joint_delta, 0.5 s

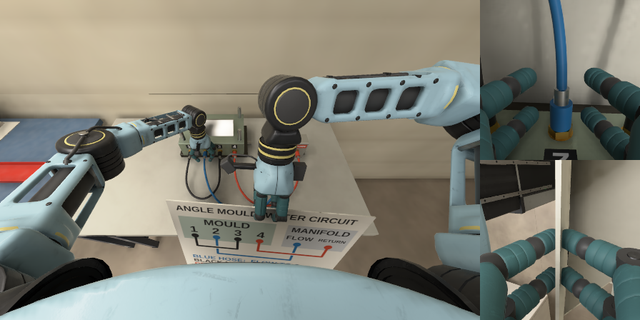R joints 104 34 -90 128 130 -86 96, 220 -55 1189, -44 3 -90, 90 -5 -44, 0, tips 19 -6 129, 19 6 129, -19 6 130, -19 -6 130. L joints 73 22 -97 56 87 -73 -52, 554 163 920, -8 0 -100, -3 100 0, 36, tips 19 26 131, 19 -26 131, -19 -26 131, -19 26 131. Torso joints 840. Base. Head 0 56. Camera 126 0 1528, 56 0 -83, 0 -100 0

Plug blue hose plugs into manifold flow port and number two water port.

R495467490363443435398500t500523485i500466473m500461466r500538468 L568680524729487450570498t500499500i500500501m500501500r500500501 B500500500 E500499
